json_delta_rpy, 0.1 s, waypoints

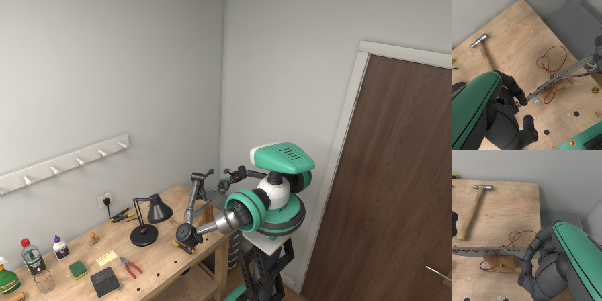R 396 -30 233, -1 53 -85, 94 -29 -19, 0, tips 17 39 106, 19 51 107, 7 45 63, -10 43 56, -22 41 51. L 407 100 246, -40 -15 -91, -92 10 39, 7, tips 17 -31 107, 18 -63 108, 7 -43 74, -10 -40 66, -21 -39 59. Base. Camera -566 968 1406, 58 -62 -52, -72 -70 3

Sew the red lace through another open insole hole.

{"right": {"position": {"x": 10.9, "y": 17.5, "z": 10.0}, "rotation": {"roll": -13.2, "pitch": -7.7, "yaw": 8.3}, "thumb": {"thumb_x": 2.0, "thumb_y": 14.1, "thumb_z": -9.0}, "index": {"index_x": 2.8, "index_y": -13.6, "index_z": -10.1}, "middle": {"middle_x": 0.0, "middle_y": 0.1, "middle_z": 0.0}, "ring": {"ring_x": -0.3, "ring_y": -0.5, "ring_z": 0.1}, "little": {"little_x": 0.7, "little_y": -0.8, "little_z": 0.3}}, "left": {"position": {"x": -5.9, "y": -16.9, "z": -4.0}, "rotation": {"roll": 1.1, "pitch": 1.7, "yaw": 5.1}, "thumb": {"thumb_x": 0.4, "thumb_y": 0.5, "thumb_z": -0.1}, "index": {"index_x": 0.1, "index_y": 0.0, "index_z": -0.1}, "middle": {"middle_x": -0.7, "middle_y": -0.3, "middle_z": -0.8}, "ring": {"ring_x": 0.0, "ring_y": 0.7, "ring_z": 0.1}, "little": {"little_x": 0.2, "little_y": 0.3, "little_z": -0.3}}, "base": {"forward": -0.2, "left": -0.4, "turn_left": 0.0}}
